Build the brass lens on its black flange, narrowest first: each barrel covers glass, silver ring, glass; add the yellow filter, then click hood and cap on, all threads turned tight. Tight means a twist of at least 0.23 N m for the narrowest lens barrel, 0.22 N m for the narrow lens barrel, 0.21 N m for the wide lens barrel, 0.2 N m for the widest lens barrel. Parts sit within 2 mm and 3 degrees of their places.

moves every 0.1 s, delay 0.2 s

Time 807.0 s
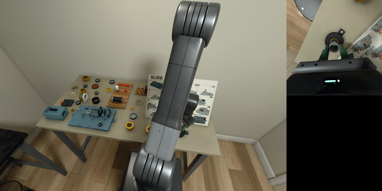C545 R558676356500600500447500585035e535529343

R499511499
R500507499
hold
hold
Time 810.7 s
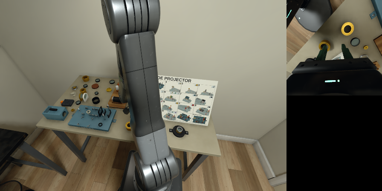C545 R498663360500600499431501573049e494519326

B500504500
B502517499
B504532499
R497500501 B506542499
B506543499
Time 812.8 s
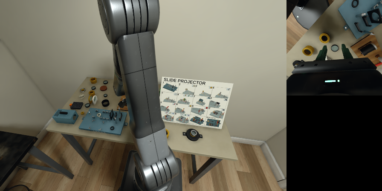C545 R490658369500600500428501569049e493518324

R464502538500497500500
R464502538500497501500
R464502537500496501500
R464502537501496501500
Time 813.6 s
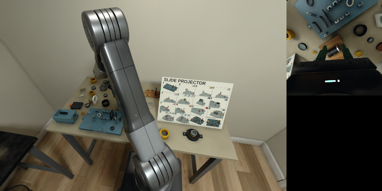C545 R457660404501600499420501560049e476532342

R464501537501497500500
R464501537501497500500
R465502537500496501500
R469507533500496501500
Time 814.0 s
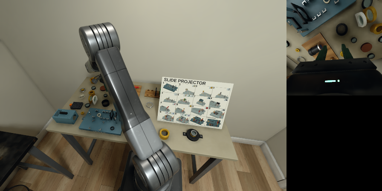C545 R441661421501600499417501556049e468543352

R473513528501496501500
R481521520501496500500
R488528512501496500500
R495527505
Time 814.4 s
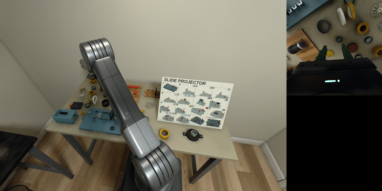C545 R428666435501600499414501551049e460558360

R499521500500498501500
R501511499
R501503499
R501499499501500500500
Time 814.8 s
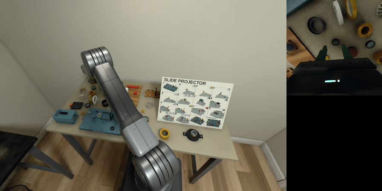C545 R426677437501600499412501547049e456568365

hold
hold
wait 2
R501498498
hold
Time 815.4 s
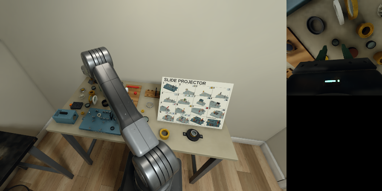C545 R426677437501600500412501547049e456569365

hold
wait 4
R500504500
R499510501
R498518501
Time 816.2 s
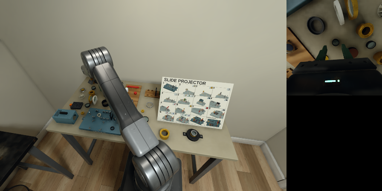C545 R426677437501600500412501547049e456568365

R498521501
R500519500
R501513499
R501506499
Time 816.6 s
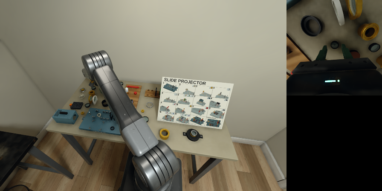C545 R425685438501600499412501547049e454574367

hold
hold
R501499499500500500460
R501499499500500500460
R501499499500500500460
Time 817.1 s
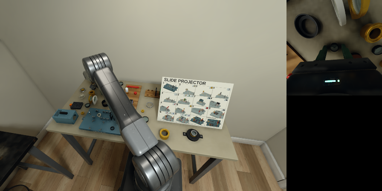C545 R425688438501600500412501547049e454576368

hold
R500499499500500500462
hold
hold
hold
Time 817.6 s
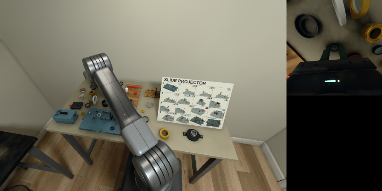C545 R425688438501600499412501547028e454576368

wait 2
R501489499
R501477499
R501463499
R502454498
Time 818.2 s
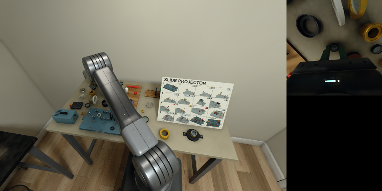C545 R425685438501600499412501547028e454575367

R505452496
R509458494
R518469490
R527479484
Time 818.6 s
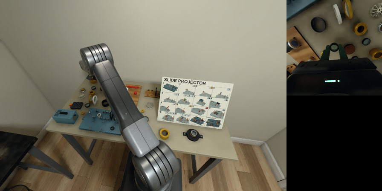C545 R426666437501600500412501547028e457564363

R536488479
R544495475
R547498472
R547498472
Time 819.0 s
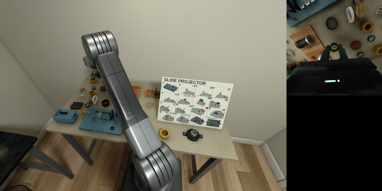C545 R439659430500600500412501547028e465551358

R547499472
R548499472
R548498472
R547498472
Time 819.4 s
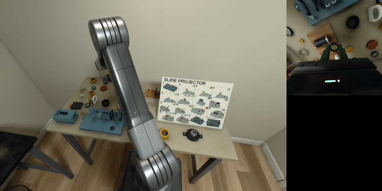C545 R460659418500600500412500547028e475539351

R547499473
R547499473
R548499472
R548499472
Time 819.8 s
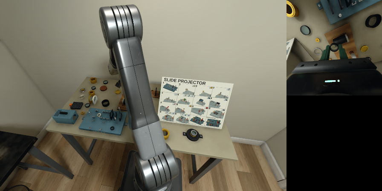C545 R481658406500600500412500547028e486531346

R547498472
R547498472
R547499472
R547499473
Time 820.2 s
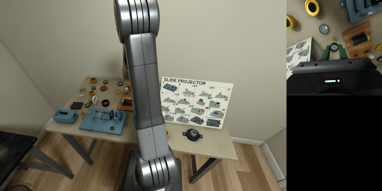C545 R501658394500600500412500547028e496525340

R548499473
R548499472
R547499472
R547499473
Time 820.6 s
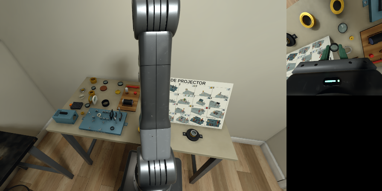C545 R522658381500600500412500547028e507521335

R547499473
R547499473
R547499473
R547499473
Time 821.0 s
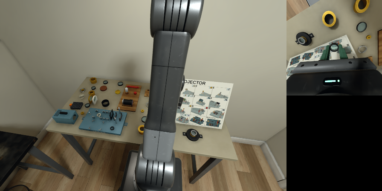C545 R543658369500600500412500547028e518519330

R547499473
R547500474
R542505477
R535511481
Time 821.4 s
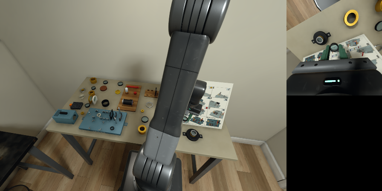C545 R564658357500600500412500547028e528519326

R525521486
R515529491
R507529496
R502523499
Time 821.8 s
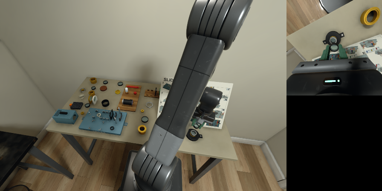C545 R577665350500600500412500547028e540522328

R500512500
hold
hold
hold
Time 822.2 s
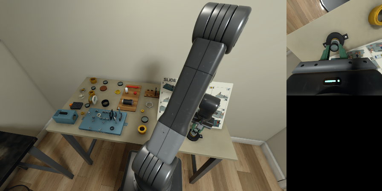C545 R578673349500600499412500547028e547528335

hold
R498500500
R497500500
hold
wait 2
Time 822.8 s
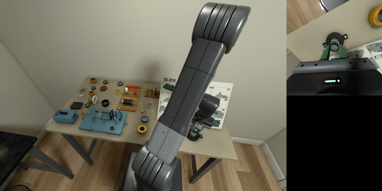C545 R578673349500600499412500547028e547528335

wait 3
R499505501
R499511502
R500514501
R500514500
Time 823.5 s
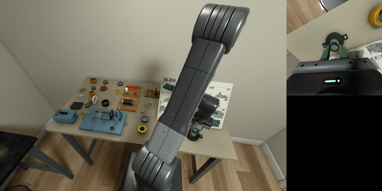C545 R578675350500600499412500547028e547529336

R499511500
R499507500
hold
R499500499
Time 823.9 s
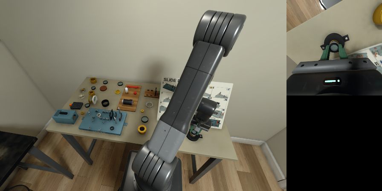C545 R578680350500600499412500547028e550533341

hold
hold
R499500499500500500515
hold
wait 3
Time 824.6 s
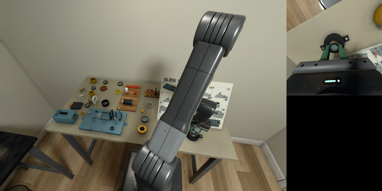C545 R578681350500600500412500547028e551534341

hold
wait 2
R500490499500499500500
R499479500500498500500
R497468500500496500500
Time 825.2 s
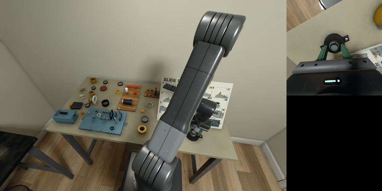C545 R578681350500600499412500547043e551534341

R494461501500494500522
R487464505500494500500
R478474510500493500500
R468485516500493500500
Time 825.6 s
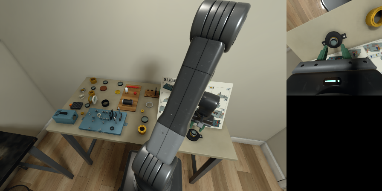C545 R577668350500600500409500542043e543525332

R460492520500494500500
R455496522500494500500
R453499522500494500500
R452500523500494501500
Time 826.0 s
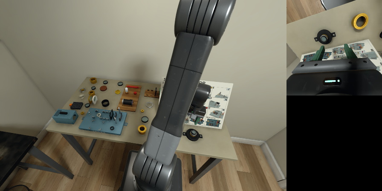C545 R564660357501600499405501533065e531520328

R452500523501494501500
R452500523501494501500
R452499523500494501500
R453499523500494501500
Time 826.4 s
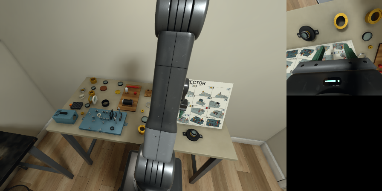C545 R543660367501600499403501523065e519519331

R453500523501493501500
R453500524501494501500
R452499524500494501500
R452500523500494501500
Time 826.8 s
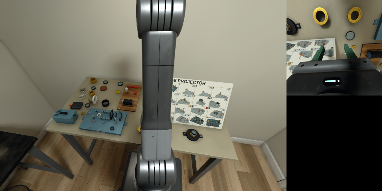C545 R523660378501600500401501514065e508521334

R453500523500494501500
R453499523500494500500
R453499523501493500500
R454500523501493501500
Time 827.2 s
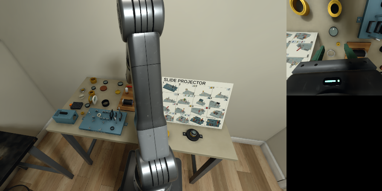C545 R502659388501600499400501504065e497523338

R454499523500494501500
R454499523500494501500
R453499523500494501500
R454499522500494501500
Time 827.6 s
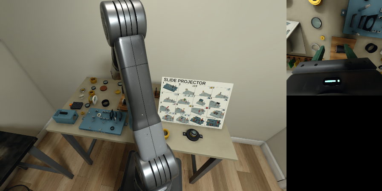C545 R481659399501600500400501494065e487528342

R454499522500494501500
R454499522501494500500
R454499522501494500500
R455499522500494501500
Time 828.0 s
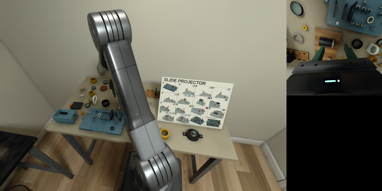C545 R460659410501600499401501485065e477535347

R455499522500493501500
R454499522500493501500
R454498522501494500500
R454498522501494500500
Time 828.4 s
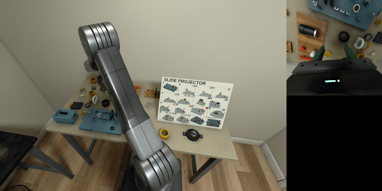C545 R439659420501600500403501475065e466544351

R454499522500494501500
R455500522500494501500
R456501521501494501500
R462506518501494501500
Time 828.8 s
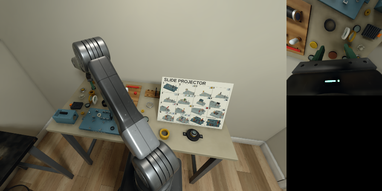C545 R419659431501600500406501466065e455558357

R471513514500494500500
R481524509500494500500
R488531506501494501500
R495528502501495501500
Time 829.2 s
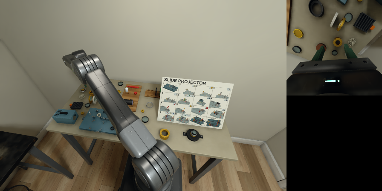C545 R402662439501600499410501457065e446577362

R500521500500497501500
R501510499
R501503499
R501499499501500500500
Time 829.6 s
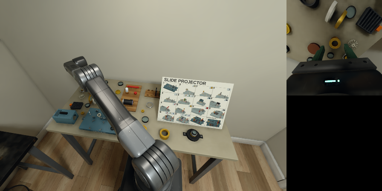C545 R398674441500600500413500451065e443588364

hold
hold
hold
hold
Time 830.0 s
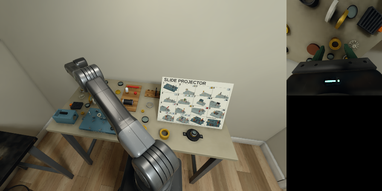C545 R398676441500600500413500451065e443588364

R501498498
R502498498
hold
hold
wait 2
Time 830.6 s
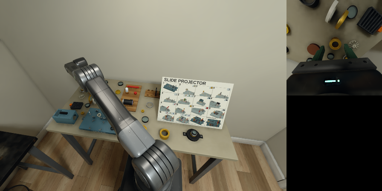C545 R399675441500600500413500451065e443587364

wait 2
R499503499
R497509499
R498517499
R499520499
R501519499
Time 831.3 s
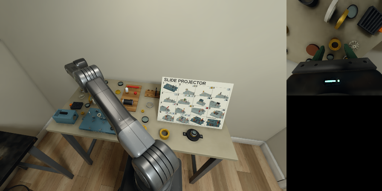C545 R398678441501600500413501451065e442589364

R501512499
R501506499
hold
hold
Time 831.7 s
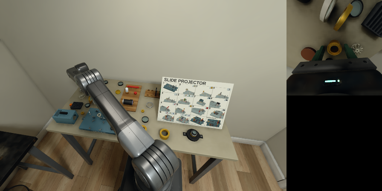C545 R398686441501600500413501451065e442595365

R501498499500500500460
R501499499500500500460
R501499499500500500460
hold
R501498499500500500460
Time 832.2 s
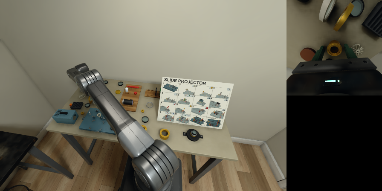C545 R398686441501600500413501451065e442595365

R501498499500500500490
R501498498500500500490
R501498498500500500490
R500498499
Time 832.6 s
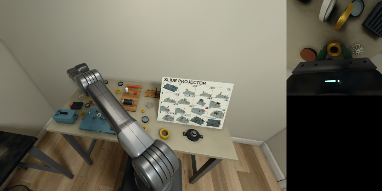C545 R398686441501600500413500451047e442595365

hold
hold
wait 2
R501489499501497500500
R501477499501495500500
